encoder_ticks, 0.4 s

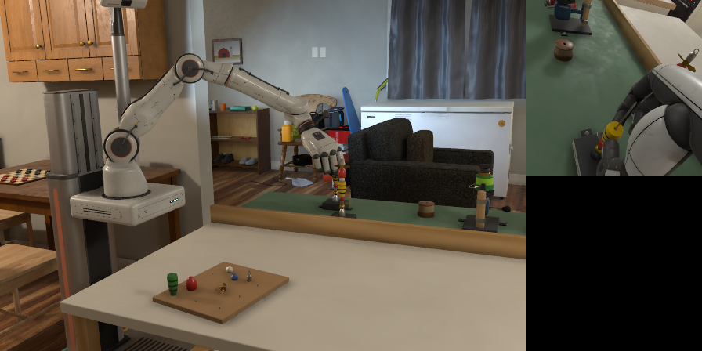R joints -39 38 80 -61 57 93, 706 386 116, 14 19 -97, 80 -60 0, 8, tips 25 44 155, 25 85 157, 9 62 97, -14 58 86, -30 57 78. Torso joints 522. Base. Camera 1377 -1389 535, -47 86 -21, 88 47 -3
1602,2482,2960,1356,2692,3105,8,25,44,155,25,85,157,9,62,97,-14,58,86,-30,57,78,522,0,0,2048

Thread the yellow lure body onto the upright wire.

1605,2472,2973,1356,2687,3108,13,25,40,155,24,89,157,9,62,97,-14,58,86,-29,57,78,522,0,0,2048
